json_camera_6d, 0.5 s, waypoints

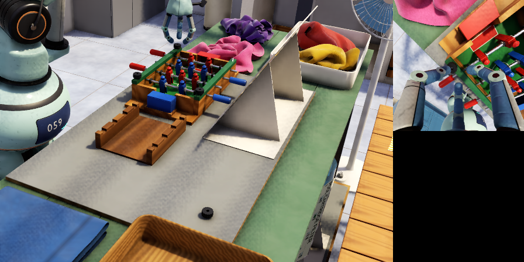R -62 -321 1669, -5 85 52, -3 52 -85, 37, tips 0 -26 146, 23 13 147, -23 13 146. Base. Camera 726, 6 -85 -52
{"arm": {"position": [-0.062, -0.321, 1.669], "rotation": [0.998, 0.063, -0.002, -0.035, 0.521, -0.853], "gripper": 0.037, "thumb": [0.000, -0.026, 0.146], "index": [0.023, 0.013, 0.147], "middle": [-0.023, 0.013, 0.146]}, "base": [0.000, 0.000, 0.000]}

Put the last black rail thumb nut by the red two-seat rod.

{"arm": {"position": [-0.039, -0.235, 1.508], "rotation": [0.890, -0.194, 0.413, 0.453, 0.486, -0.747], "gripper": 0.036, "thumb": [0.000, -0.026, 0.146], "index": [0.023, 0.013, 0.146], "middle": [-0.022, 0.014, 0.146]}, "base": [0.000, 0.000, 0.000]}
